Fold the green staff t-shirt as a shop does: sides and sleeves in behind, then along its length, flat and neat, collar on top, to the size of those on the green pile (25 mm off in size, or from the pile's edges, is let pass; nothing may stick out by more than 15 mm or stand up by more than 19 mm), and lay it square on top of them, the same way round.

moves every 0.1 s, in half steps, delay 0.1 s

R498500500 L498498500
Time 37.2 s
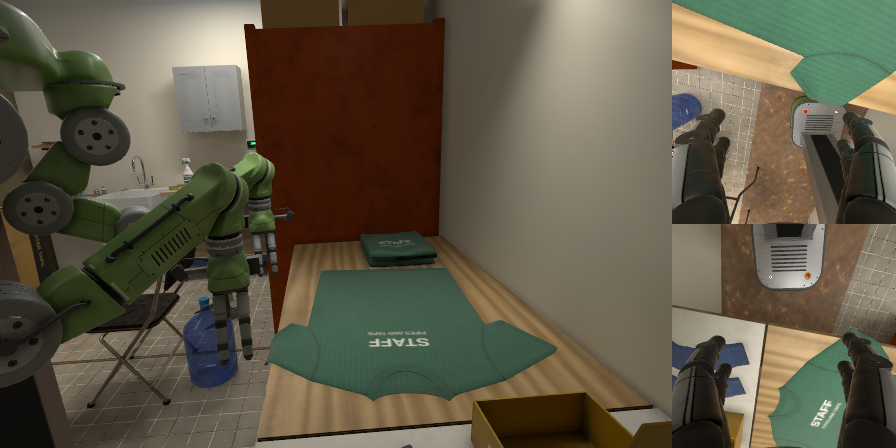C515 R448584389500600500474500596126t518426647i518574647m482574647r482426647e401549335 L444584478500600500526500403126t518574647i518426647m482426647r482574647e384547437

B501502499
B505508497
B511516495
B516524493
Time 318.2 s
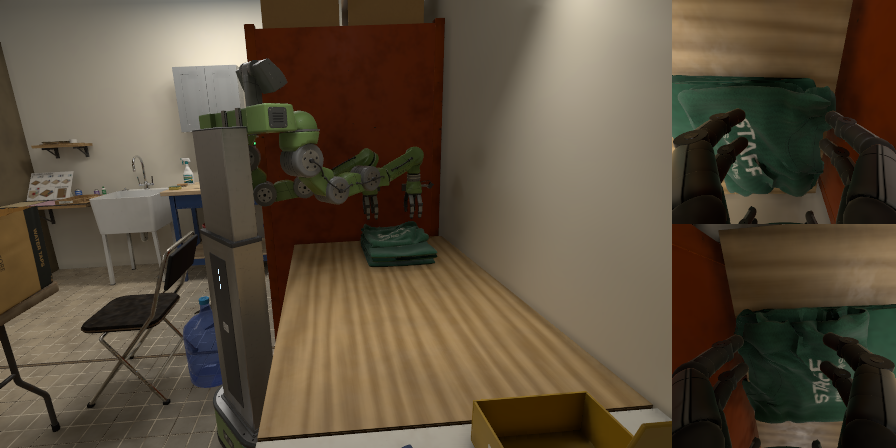C515 R583592647499600507504507400082t519450647i518548647m482548647r482452647e524543594 L534592645502600503496497600083t518551647i518452647m482452647r482548647e460554632

R491504533502500498500t500499500i500503500m500503500r500497500 L498504530503500503500t500501500i500497500m500496500r500503500
R492504529 L498504528m500498500
R493502523 L497504522502500502500
R493500515502500500500 L497500514
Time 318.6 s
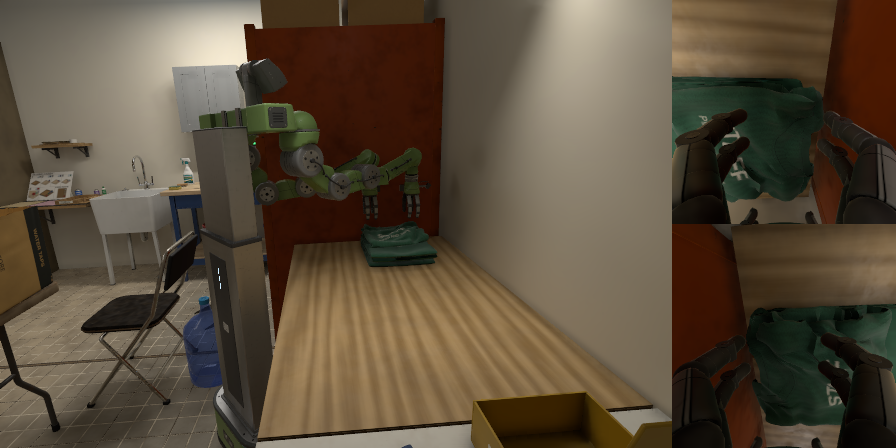C515 R582594653500600508504508400085t519449647i518551647m482550647r482449647e524542598 L534593651500600504496496600086t518551647i518450647m482449647r482550647e462554634

L497500505502500500500
hold
hold
hold
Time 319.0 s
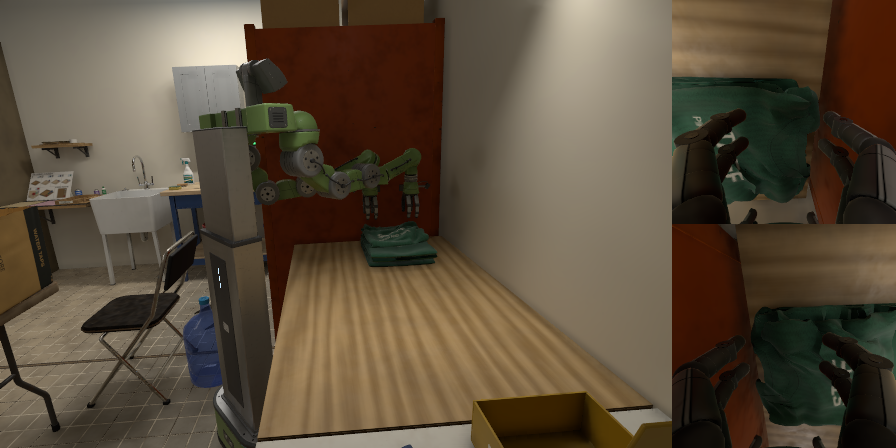C515 R582594654499600508504508400086t519449647i518551647m482551647r482449647e524542598 L534594652500600505496495600086t518552647i518449647m482449647r482551647e462554634

R496500501t500501500i500499500m500499500r500501500 L498500502t500499500i500501500m500501500r500499500
R497504503t500504500m500498500r500502500 L497504503t500494500i500506500m500506500r500495500
R497508505i500496500m500496500r500504500 L496510507t500497500i500501500m500501500r500499500
R495514505t500504500m500496500 L496514511t500496500i500504500m500504500r500496500
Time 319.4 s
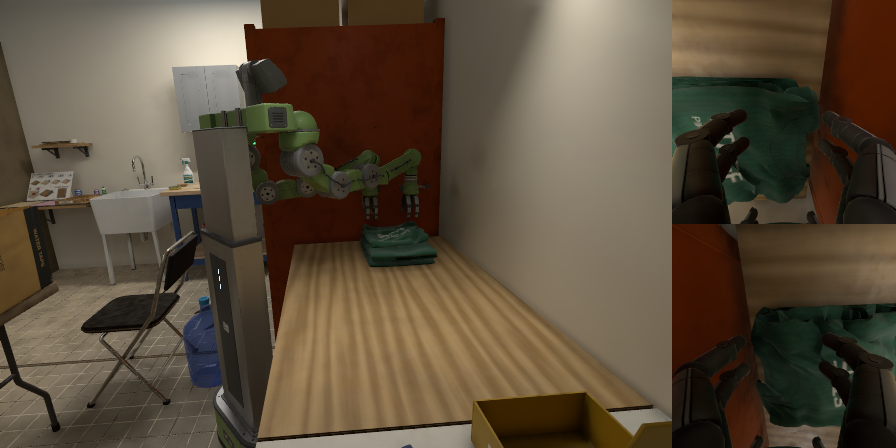C515 R582595655499600508504508400082t519452647i518550647m482549647r482450647e524542599 L535595653500600505496495600079t518548647i518452647m482452647r482548647e462555635

R494520507i500496500m500496500r500504500 L496518511502500500500t500498500i500504500m500504500r500496500
R494522507t500505500i500494500m500496500r500506500 L496522511t500495500r500493500
R496524507t500508500i500496500m500496500r500504500 L494524511t500492500i500504500m500504500r500496500
R494524507t500509500i500494500m500496500r500506500 L494524509502500498500t500496500i500505500m500504500r500496500
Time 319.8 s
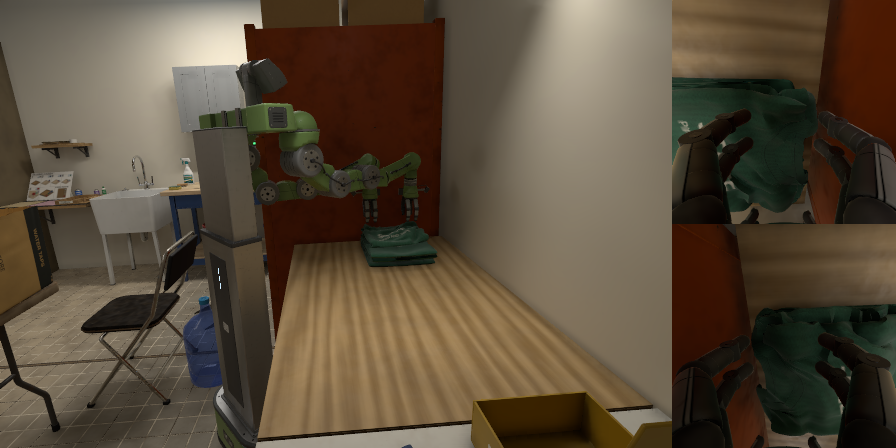C515 R582600656499600508504508400071t519457647i518544647m482545647r482456647e524543600 L534599655500600506496494600071t518543647i518456647m482456647r482543647e462558636

R495524505t500504500m500495500 L497524505t500496500m500504500r500495500
R495524503t500504500i500495500m500495500r500505500 L497524505t500496500i500505500m500505500
R496524501i500495500m500495500r500505500 L497526503t500495500i500505500m500505500r500495500
R498524502t500503500i500495500m500495500r500505500 L497526503t500496500i500505500m500505500r500495500
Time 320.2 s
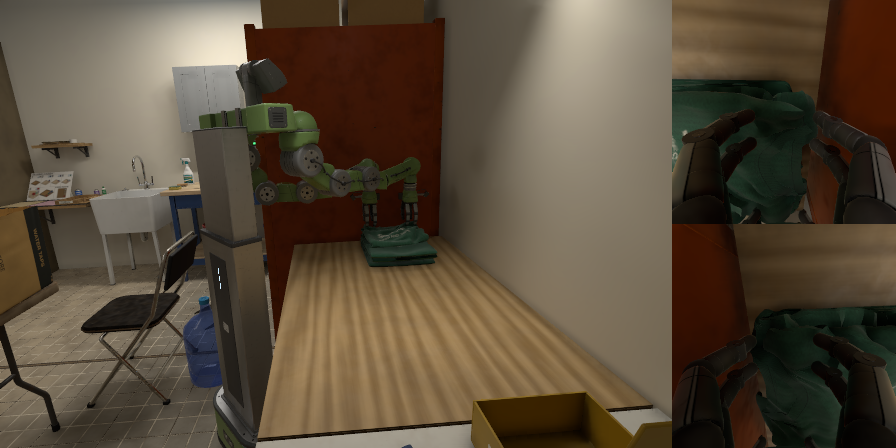C515 R582605658499600508504508400060t519463647i518539647m482539647r482461647e524545600 L534605657500600506496494600060t518538647i518461647m482461647r482539647e461562636

R496522501t500502499i500497499r500503499 L498526502i500503499m500503499r500497499
R496516501t500508498i500491498m500490498r500510498 L498520502t500493498i500510498m500510498r500489498
R496514499t500502500i500498500m500498500r500502500 L496514501t500499500i500501500m500502500r500499500
R497506497t500499500 L496508499
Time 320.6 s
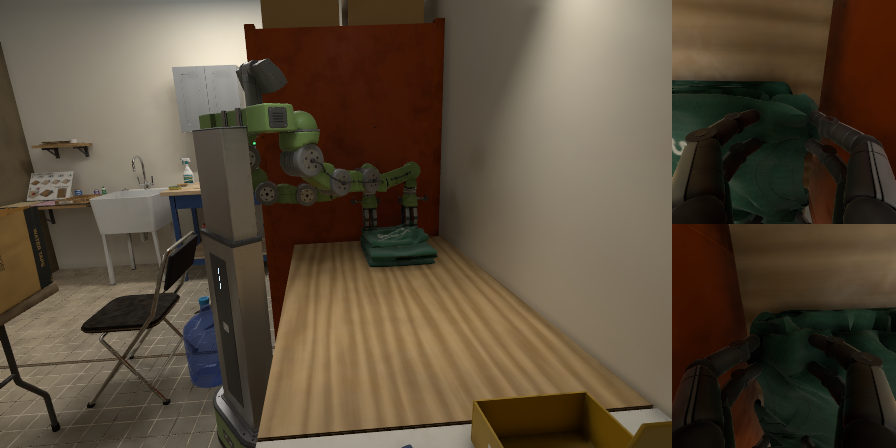C515 R582610658499600508504508400047t519469646i518533646m482532646r482468646e524546601 L534610657500600507496494600048t518532646i518468646m482468646r482531646e460564636

R497502497t500496501m500503501r500497501
Rm500503500r500498500 Li500498500
Ri500501500
hold
hold
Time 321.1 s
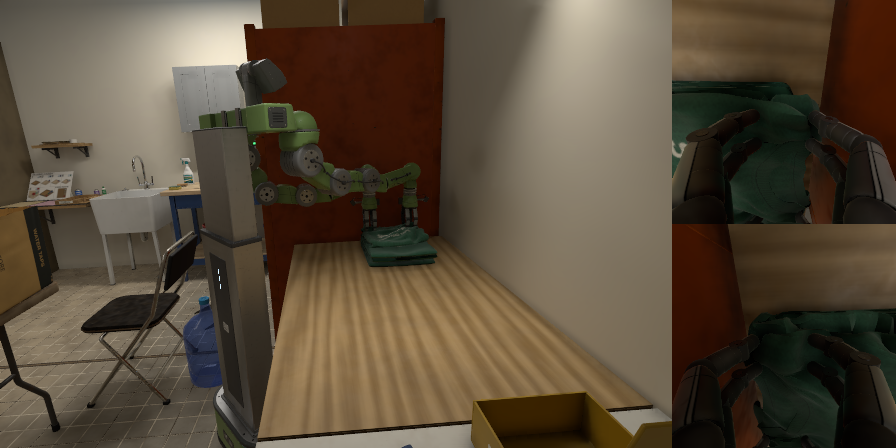C515 R582610658499600508504508400054t519465647i518535647m482535647r482465646e524547601 L534610657500600507496494600054t518535647i518465646m482466647r482535647e460565636

hold
hold
hold
Rm500499500
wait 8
Rm500499501
hold
Rt500502500i500498500m500497500r500502500 L498500500t500498500i500503500m500502500r500498500
Rt500504499i500494499m500494499r500506499 Lt500496499i500505499m500506499r500494499
R496500499t500503500i500497500m500497499r500503500 L498500502t500497500i500502500m500503500r500497500
Rt500504499i500494499m500493499r500506499 L498500502t500497499i500504499m500504499r500496499
R496502499t500512498i500484496m500483496r500516497 Lt500491498i500512498m500512497r500488497
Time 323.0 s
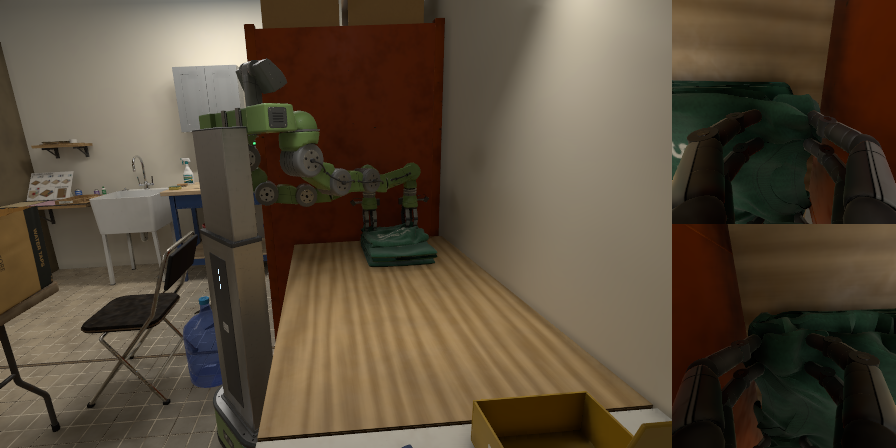C515 R582610658499600508504508400047t519468646i518532646m482531646r482469646e525547601 L534611657500600506496494600048t518531647i518467646m482469646r482531646e460565636

R496500499498500500500t500520494i500472491m500472491r500527491 L498500502498500500500t500484495i500523494m500523493r500477493
R496500499t500523493i500468488m500468488r500532488 L498502502t500477493i500532489m500531489r500469489
R496500499t500517495i500478492m500478492r500522492 Lt500480494i500527490m500526490r500474490
Rt500507499i500492499m500489498r500511498 L496500499t500489498i500514496m500513497r500487497
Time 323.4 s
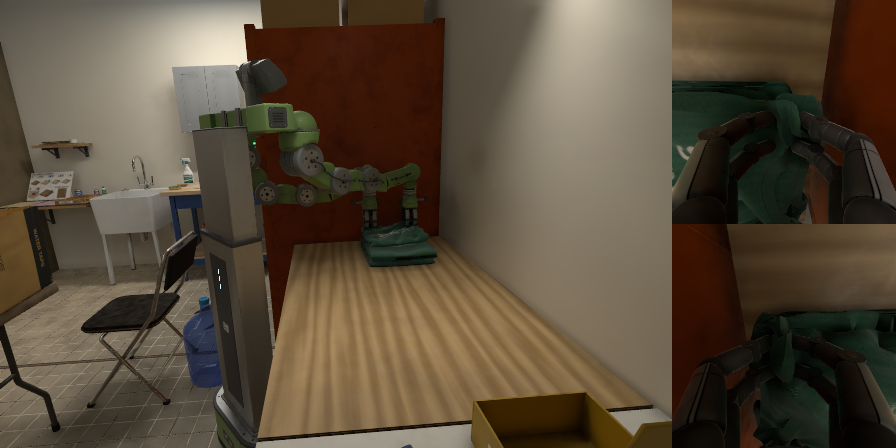C515 R582611658499600507504507400009t519485642i518510641m482512641r482487641e525546601 L534611657500600506496494600006t518513641i518491640m482492640r482508640e460565636

Rt500503501i500497501m500494500r500506500 Lt500496501i500503502m500505501r500495501
R496498499t500502501i500498501m500496500r500504500 L496500499t500498501i500501502m500503501r500498501
R496498499498500500500t500500501i500501501m500499500r500501500 L498500502498500500500t500501502i500497503m500499502r500502502
Rt500496502i500508503m500507503r500494503 Lt500504502i500493503m500494503r500507503
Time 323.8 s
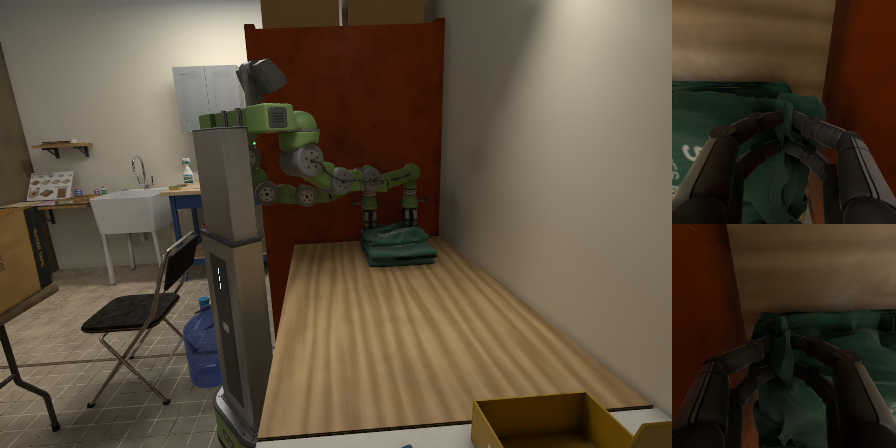C515 R582611658499600507503507400012t518484645i518513644m482513644r482486644e525545602 L534611657500600506496494600005t518512644i518491642m482491642r482508642e460565637

R496498499t500495502i500509503m500508503r500494503 L498498502t500506503i500490504m500490504r500510504
Rt500499501i500504502m500503502r500498502 Lt500504502i500493504m500493503r500508504
Rt500504499i500494499m500494498r500506498 Li500495503r500504502
Rt500512496i500483494m500483494r500516494 Lt500497500i500500501m500501501r500498501
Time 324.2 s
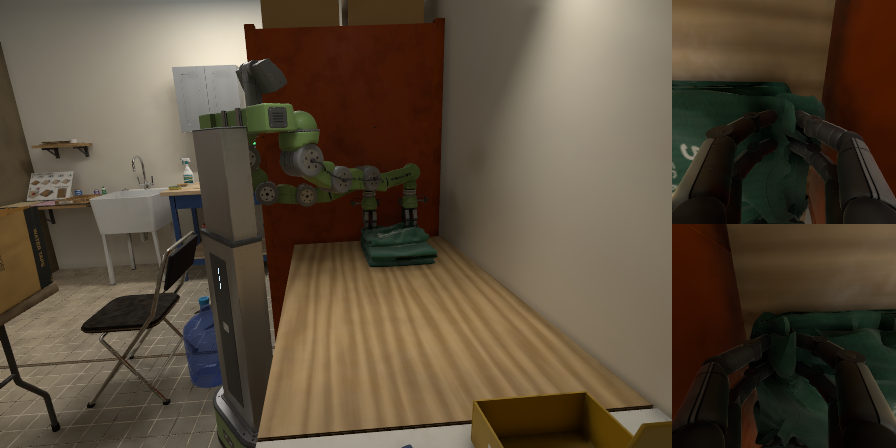C515 R582611659499600506504506400023t519481647i518520647m482520647r482480647e525545602 L534611658500600505496495600018t518518647i518483646m482484646r482517646e460565637

R496498499498500498500t500519492i500472487m500472487r500527487 L498498500498500500500t500495498i500506498m500506498r500493498
Rt500521490i500469484m500469484r500531484 Lt500488496i500516494m500516494r500484494
Rt500521490i500471484m500470484r500530484 Lt500482492i500526488m500525488r500475488
Ri500471484m500470484 L496500501t500481491i500527485m500527485r500473485
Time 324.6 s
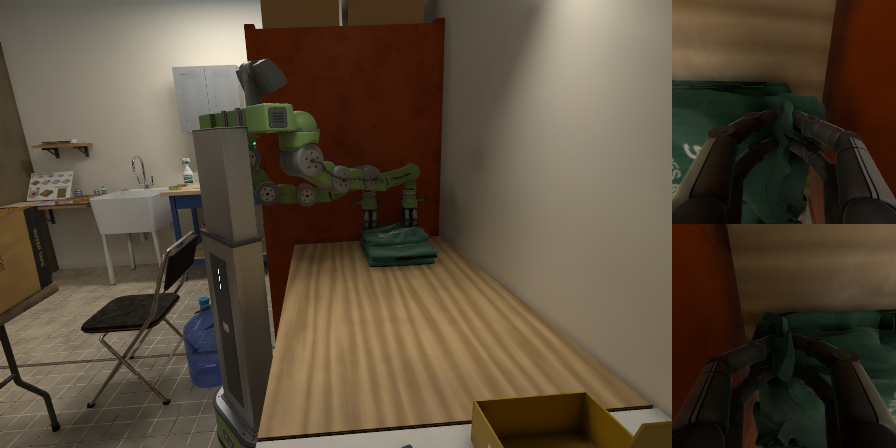C515 R582611659500600506504506400008t518487645i518511644m482512644r482488644e525545602 L534611658500600504496496600004t518511645i518490644m482492644r482508644e460565637

Rm500470483 Lt500481491i500526485m500525486r500474486
R494498499498500500500t500521489r500529484 Lt500481490i500527484m500526485r500474484
Ri500470483 L498498500498500500500t500481490i500528484m500527485r500473484
Lm500527484
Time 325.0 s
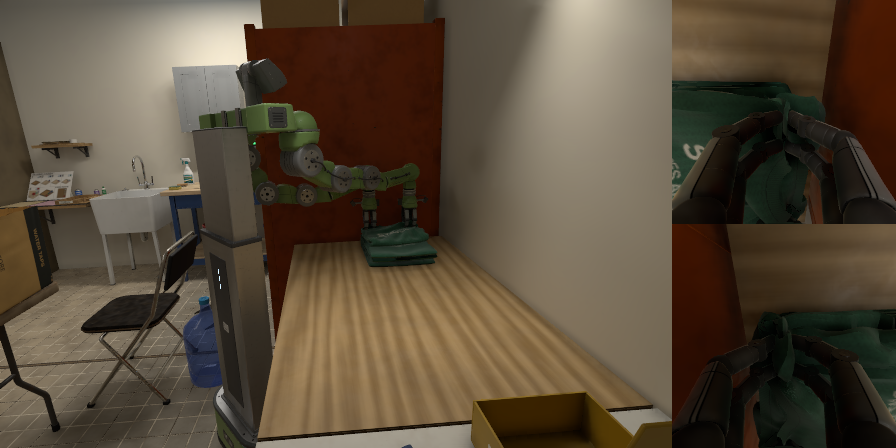C515 R582611659500600505504505400008t518487645i518511644m482512645r482488644e525544603 L534611658500600503496497600001t518509644i518491644m482493643r482508644e460565637

R497498497 Li500529483
Lr500472484
hold
Lt500480489
Lm500527484r500472483
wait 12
Rt500517492i500475487m500474487r500525487
Rt500508497i500489495m500488495r500512495
Rt500495501i500505501m500504501r500495501
Rt500493502i500509502m500508502r500492502
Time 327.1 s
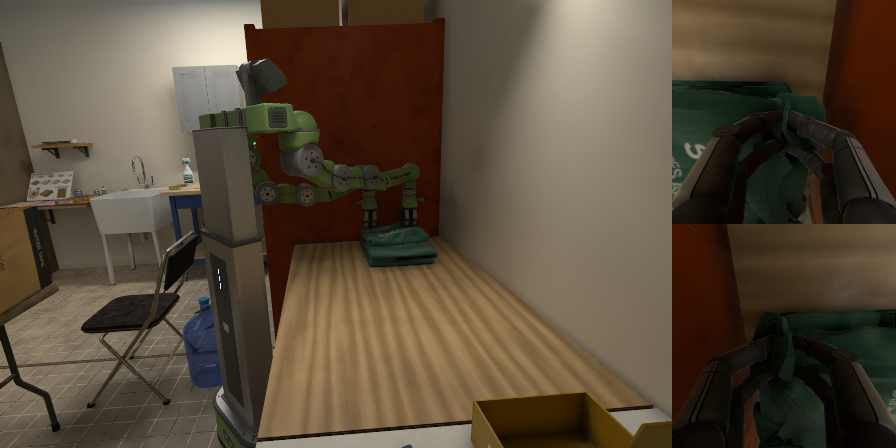C515 R582611659500600505504505400010t518486645i518512645m482513645r482487645e525543603 L534611658500600503496497600001t518509644i518491644m482493644r482507644e460564637

Rt500492502i500509502m500508502r500491502
Rt500494501i500508501m500507501r500494501
Rt500498500i500503500
Rm500501500r500498500
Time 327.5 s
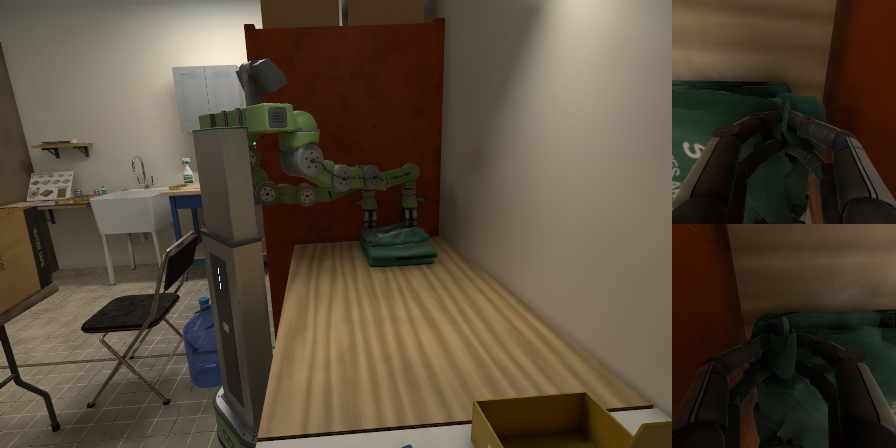C515 R582611659500600505504505400028t518478647i518522647m482522647r482478647e525543603 L534611658500600503496497600001t518509644i518491644m482493644r482507644e460564637

Rt500499500i500501500m500501500
Rt500499500
R495496497
R495492497
R495488495
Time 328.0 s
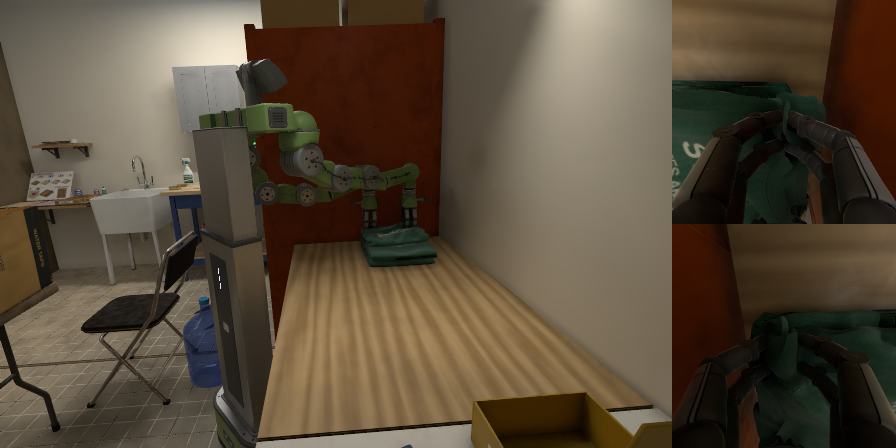C515 R582611659500600505504505400030t518477647i518523647m482523647r482477647e525544603 L534611658500600503496497600001t518509644i518491644m482493644r482507644e460564637

R495486495500500500500
R493484494
R493484494
R495486495
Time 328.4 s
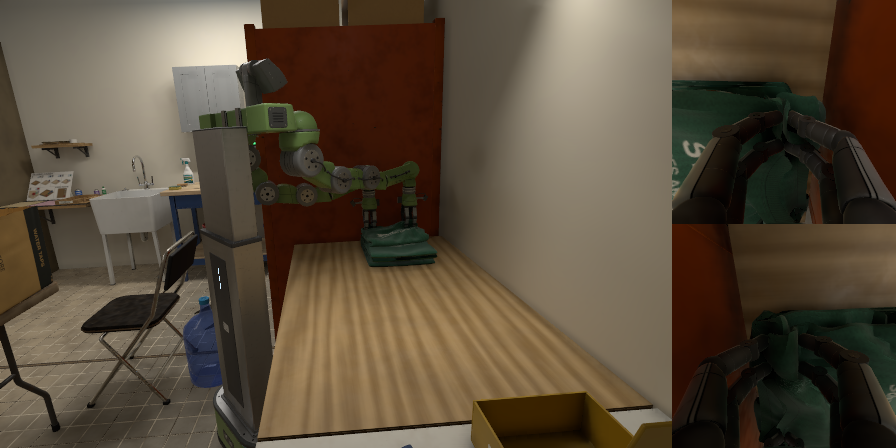C515 R581608658500600505504505400030t518477647i518523647m482523647r482477647e524544602 L534611658500600503496497600001t518509644i518491644m482493644r482507644e460564637

R495488495
hold
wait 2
R497496497t500502500i500499500m500498500r500502500
R497496495t500504499i500495499m500494498r500505499
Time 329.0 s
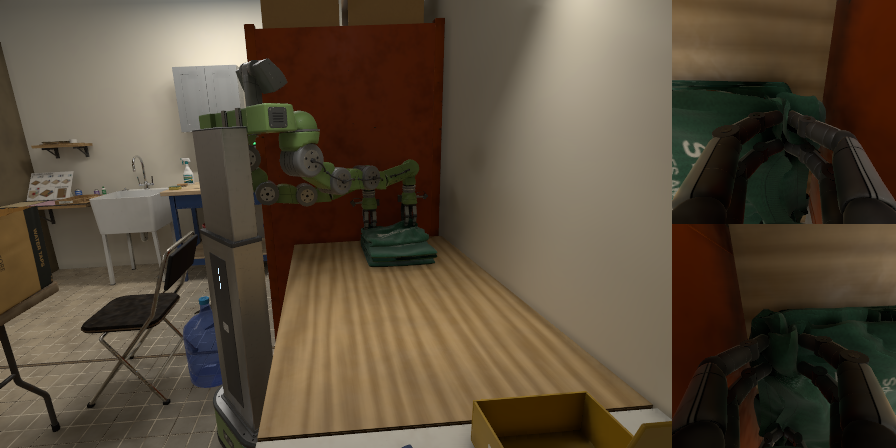C515 R581607658500600505504505400030t518477647i518523647m482523647r482477647e524544602 L534611658500600503496497600001t518509644i518491644m482493644r482507644e460564637

R495498493t500511496i500485495m500484494r500515495
Rt500518493i500475490m500474489r500525490
R497498495t500522490i500469485m500469485r500531484
R497496495t500518492m500475487r500526486
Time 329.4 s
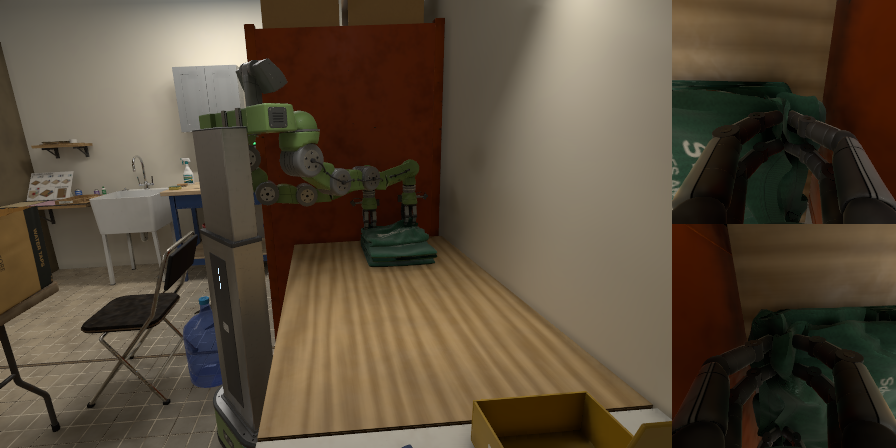C515 R581607657500600505504505400006t518488643i518510643m482510642r482488643e524545601 L534611658500600503496497600001t518509644i518491644m482493644r482507644e460564637

Rt500517492i500477488m500476488r500526487
R495498495t500518492i500476488
R495498493i500475487m500475487r500527486
Rt501519491i500474486m500474486r500528485
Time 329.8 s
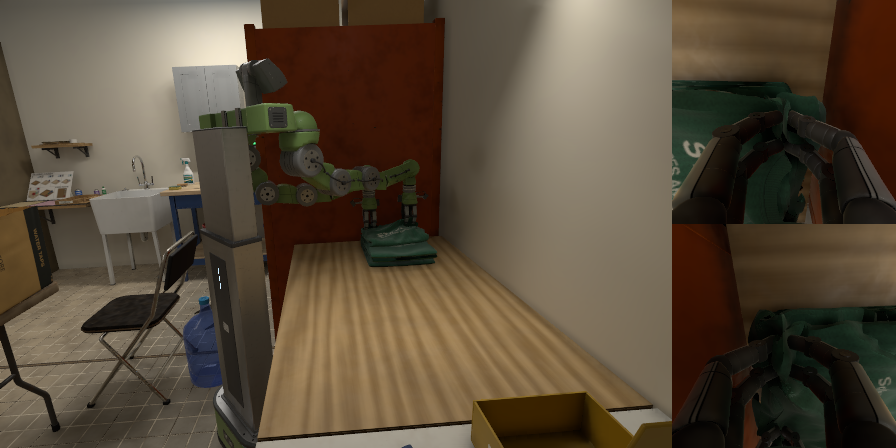C515 R581607656500600505504505400005t518489644i518510643m482509643r482489644e524545601 L534611658500600503496497600001t518509644i518491644m482493644r482507644e460564637

R497496495
R497498495i500474485
R497498493t500520490m500473485r500529484
Ri500473485
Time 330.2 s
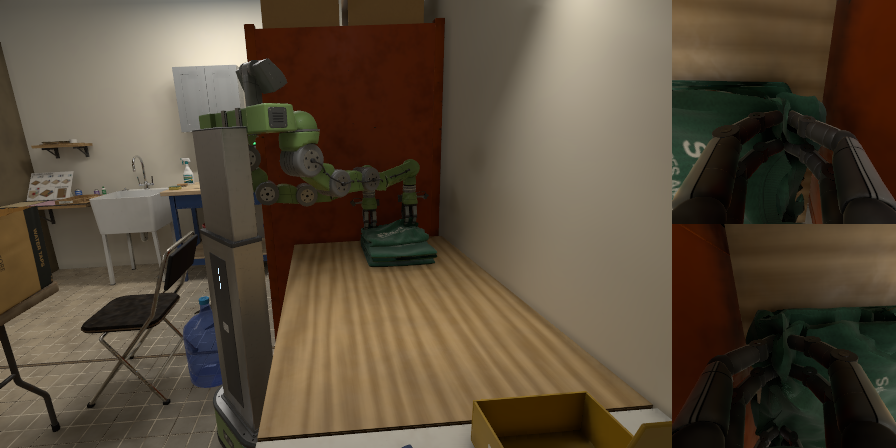C515 R581607656500600505504505400005t518489644i518510643m482509643r482489644e524546600 L534611658500600503496497600001t518509644i518491644m482493644r482507644e460564637

hold
hold
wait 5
R495494497 L496496499
R495490495 L496490499
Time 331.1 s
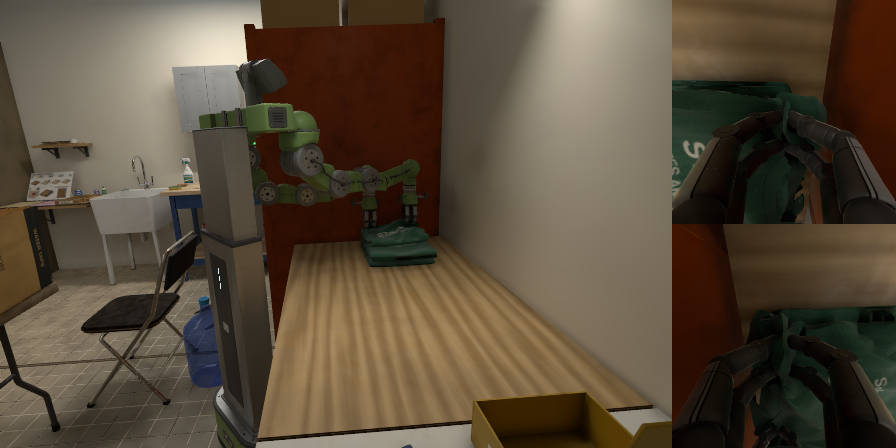C515 R581606655500600505504505400005t518489644i518510644m482509643r482489644e524546600 L534611658500600503496497600001t518509644i518491644m482493644r482507644e460564637

R497484495502500500500 L497484495
R497480493r500529483 L497478493
R496478491502500500500 L498474491
R496478489502500500500 L498472489
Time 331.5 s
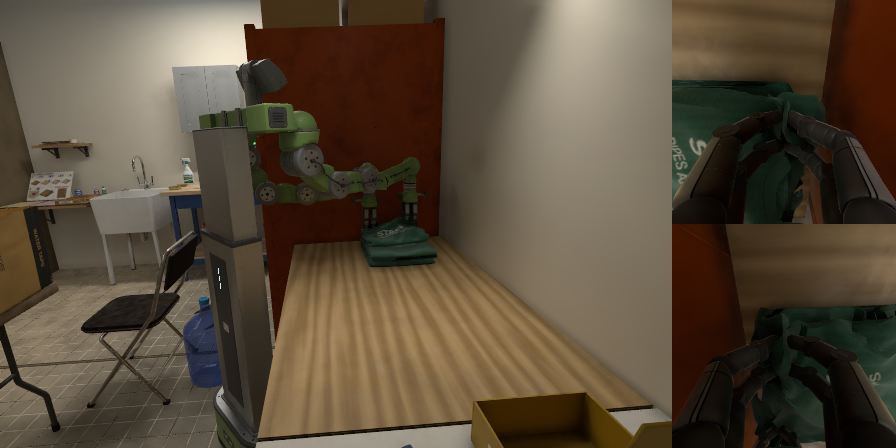C515 R581603655500600506504506400005t518489644i518510644m482509643r482489644e523546599 L534607657501600503496497600001t518509644i518491644m482493644r482507644e460562637

R497476487504500501500 L496474489
R497478485 L497476487498500500500
R499480485504500499500 L497476485496500501500
R497482485 L499478485
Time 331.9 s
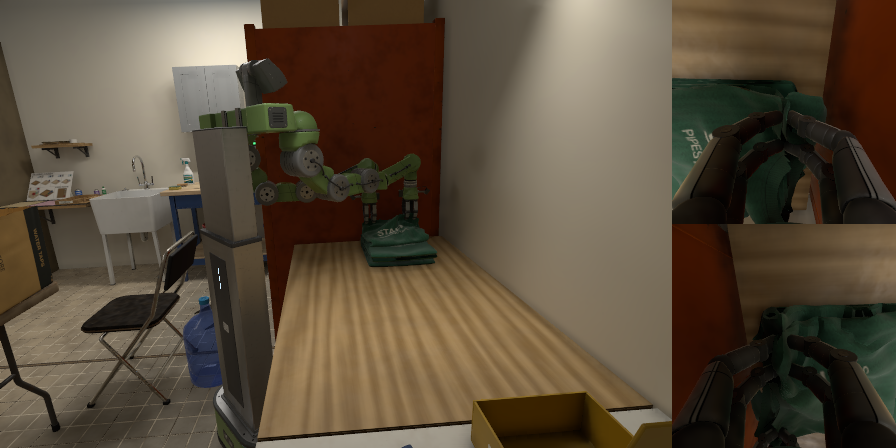C515 R581599652500600509504509400005t518489645i518510644m482509643r482489645e523547597 L534602654500600502496498600001t518509644i518491644m482493644r482507644e461559636

R498484483504500501500 L499480485498500500500
R497484485504500501500 L497482485496500499500
R497488487 L496486489
L497492493
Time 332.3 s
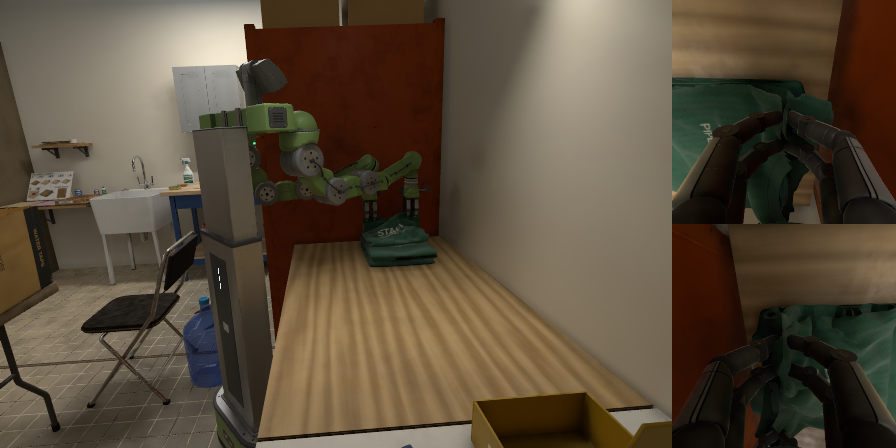C515 R581596649500599511504511401005t518489645i518510644m482509643r482489645e522548594 L534599651500600500496500600001t518508644i518491644m482493644r482507644e461557636

R499496496500500500500
R498498498
hold
hold
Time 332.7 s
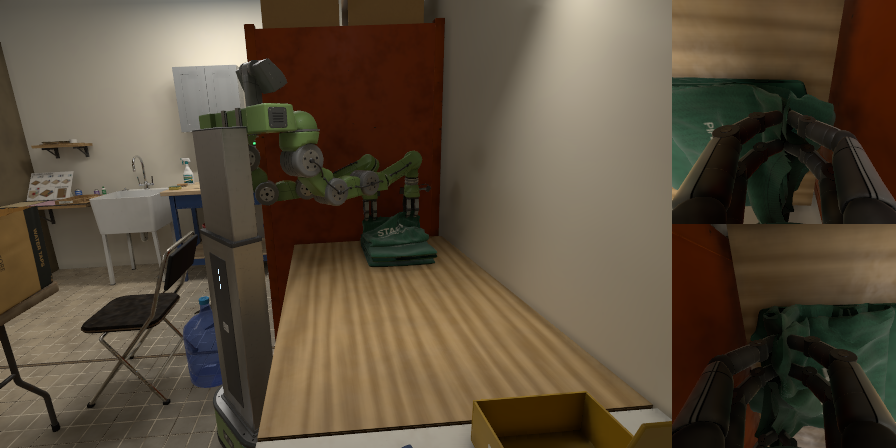C515 R582596649500599511504511401005t518489645i518510644m482509643r482489645e522548594 L534599651500600500496500600001t518508644i518491644m482493644r482507644e461556635

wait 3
R498500502
R497504505 L498502502
R496510511498500500500 L497506503502500500500
R497516516496500499500 L497508505
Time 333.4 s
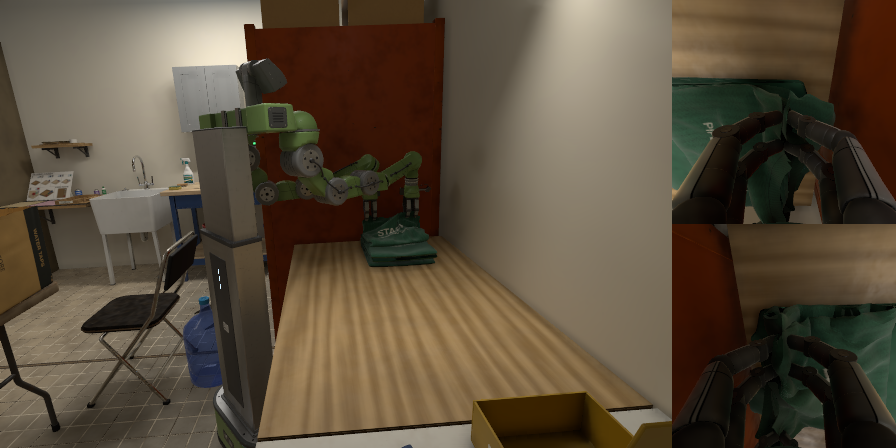C515 R582597650500599511504511401005t518489645i518510644m482509643r482489645e523548595 L534599651500600500496500600001t518508644i518491644m482493644r482507644e461557635

R496520520494500499500 L497510505
R496522520494500499500 L496512507502500498500
R496524518496500499500 L497512505
R497524516498500500500 L497510505502500500500
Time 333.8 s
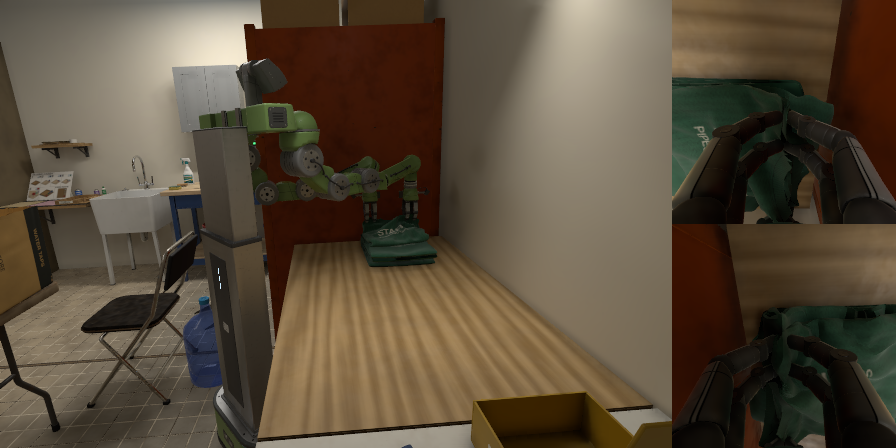C515 R582603655500600506504506400005t518489645i518510644m482509643r482489644e524546599 L534602653500600501496499600001t518508644i518491644m482493644r482507644e461559636

R495524515498500500500 L497510505502500500500
R495524513 L497510503502500500500
R496520509498500498500 L497508503
R497512505
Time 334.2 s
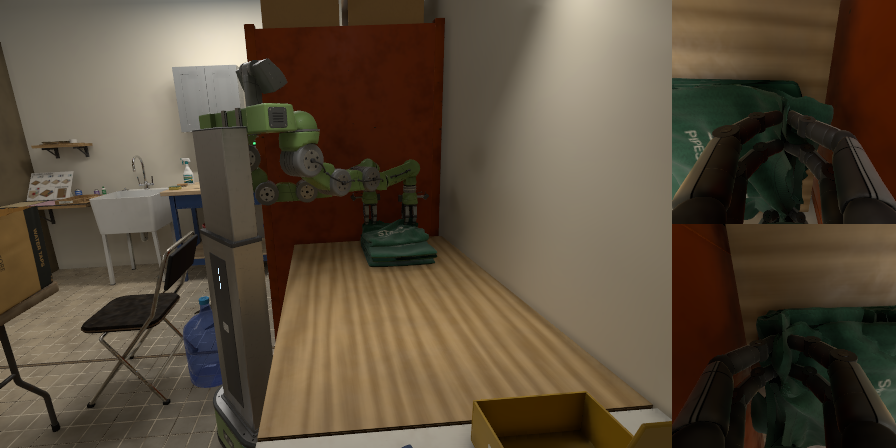C515 R582608657500600505504505400005t518489645i518510644m482509643r482489644e524545601 L534604654500600502496498600001t518508644i518491644m482493644r482507644e461560636

Rt500515493i500480490m500480490r500522489 L498500502502500498500
R497500497500500500500t500502499i500496499m500496499r500506498
Rt500494502i500507503m500508503r500494502 L497500497500500500500
Rt500493502i500509503m500510503r500492502
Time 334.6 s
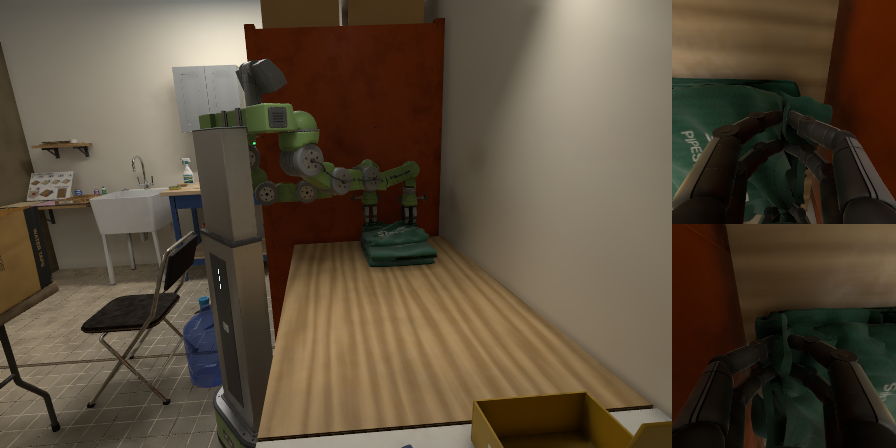C515 R581609657500600505504505400008t518487645i518511645m482511645r482488645e524545602 L534605654500600503496497600001t518508644i518491644m482493644r482507644e461560636

Rt501493501i500510502m500510502r500492501 L498498500
R496498499m500507502r500494501
Rt500499500i500502500r500498500
Rt500499500i500502500m500505501r500498500
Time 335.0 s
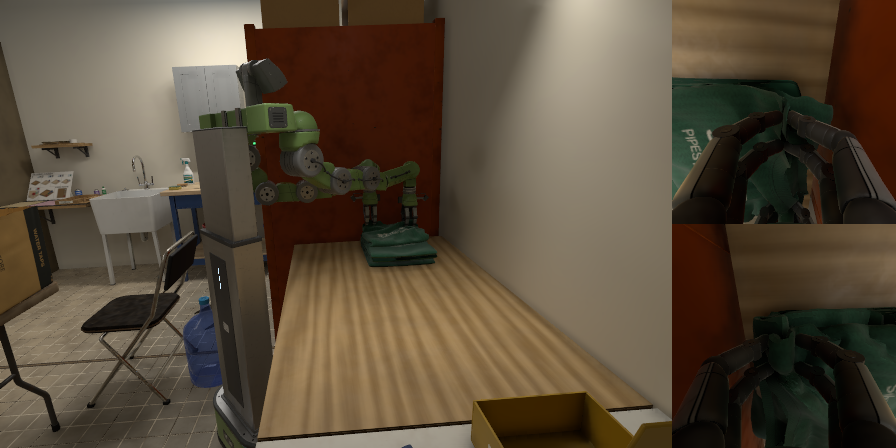C515 R582609658500600505504505400024t519480646i518520647m482521647r482479647e524544602 L535605654500600503496497600001t518508644i518491644m482493644r482507644e461560636

Ri500501500m500504500r500499500 L496498499
Rt500497500i500502500m500505500r500498500
Rt500497500i500503500m500501499r500498500
Rm500499499r500498500
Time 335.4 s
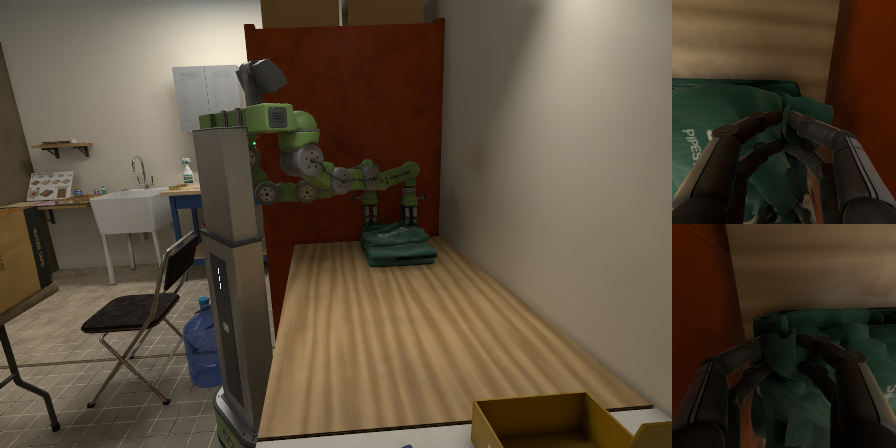C515 R582609657500600505504505400028t519478646i518522647m482525647r482478647e524544602 L534604654500600503496497600001t518508644i518491644m482493644r482507644e461560636

hold
Rt500497500i500503500m500501500r500497500
Rm500502500r500497500
hold
hold
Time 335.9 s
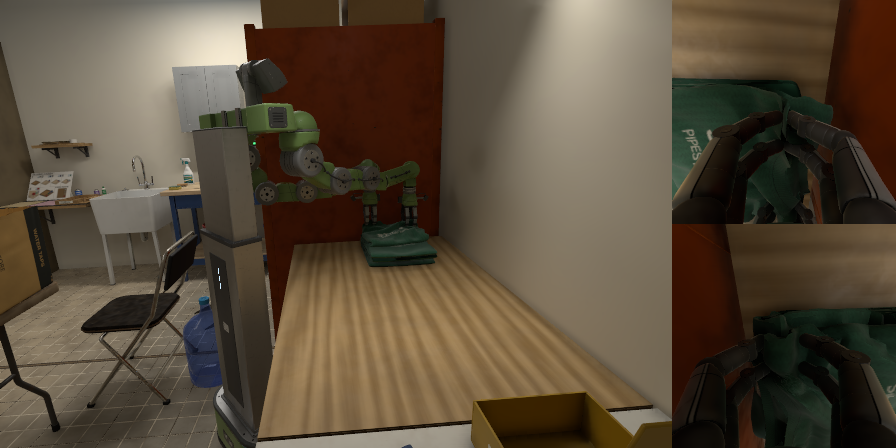C515 R582609657500600505504505400035t519474647i518526647m482526647r482474647e524544602 L534605654500600503496497600001t518508644i518491644m482493644r482507644e461560636

Rt500498500i500503500m500503500r500497500
Rt500497500
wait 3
R497494497
R497488497t500499500i500501500m500502500r500499500
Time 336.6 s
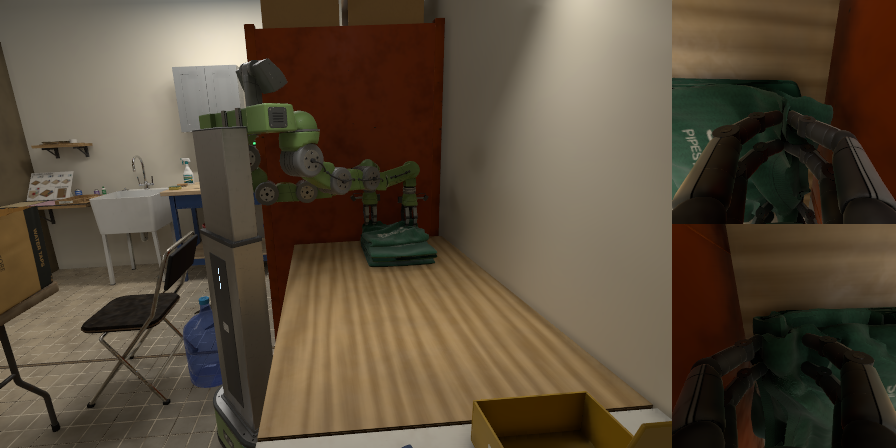C515 R582609657500600505504505400041t519471647i518528647m482528647r482472647e524544602 L534605654500600503496497600001t518508644i518491644m482493644r482507644e461560636

R497478495
R495470495t500498500i500502500m500503500r500498500
R495466493
R496466491m500501500
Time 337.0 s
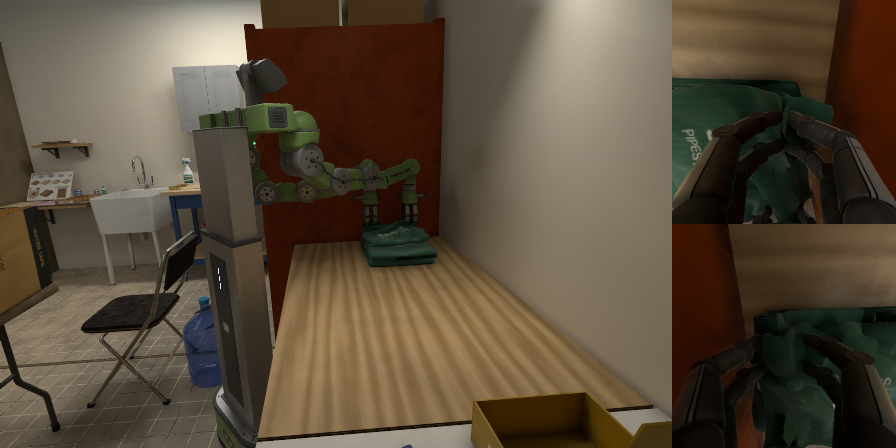C515 R582604657500600505504505400043t519470647i518529647m482530647r482471647e524543601 L534605654500600503496497600001t518508644i518491644m482493644r482507644e461560636

R497474487
R495480487
R496488489502500500500
hold
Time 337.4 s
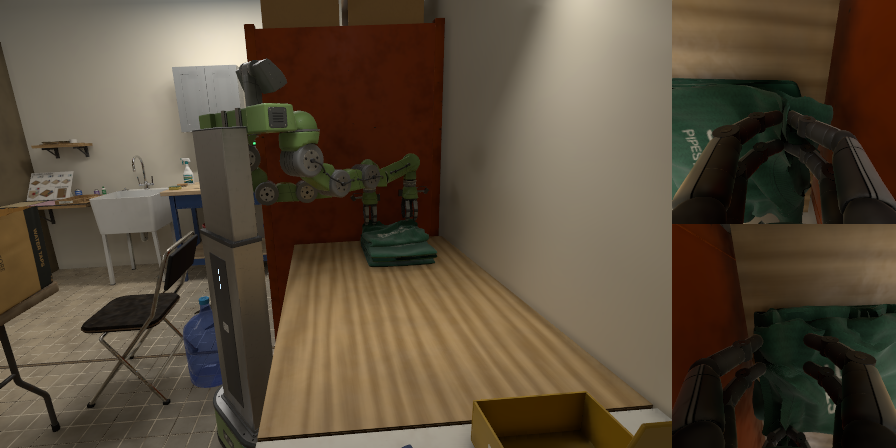C515 R582599655500600505504505400045t519469647i518530647m482531647r482470647e524543600 L534605654500600503496497600001t518508644i518491644m482493644r482507644e461560636

hold
hold
R496492489
R497488477
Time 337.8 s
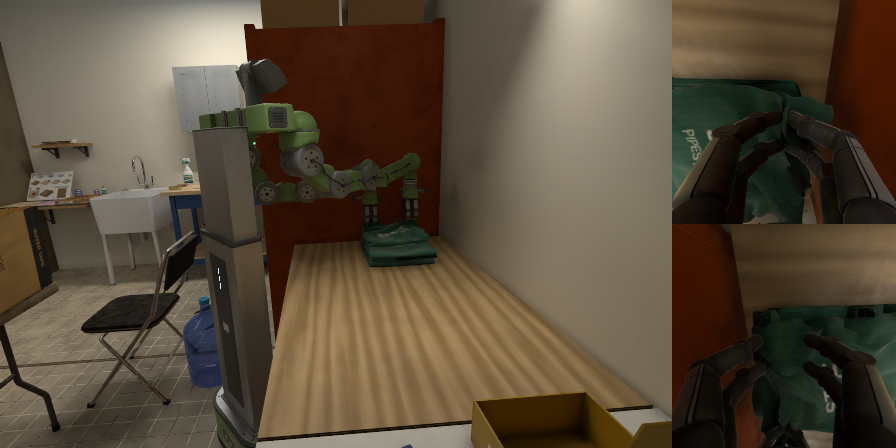C515 R582599654500600506504506400045t519469647i518530647m482531647r482470647e524543599 L534605654500600503496497600001t518508644i518491644m482493644r482507644e461560636

R497488469502500500500
R497488465
R499492465502500500500
R499494467502500500500
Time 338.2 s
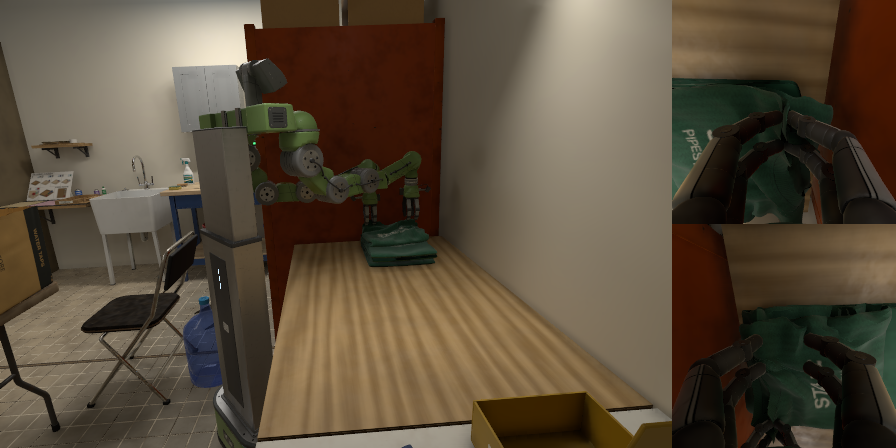C515 R582597648500600508504508400045t519469647i518530647m482531647r482470647e523547594 L534604654500600503496497600001t518508644i518491644m482493644r482507644e461560636

R499496475
R497498485
R497498493500500500500
hold
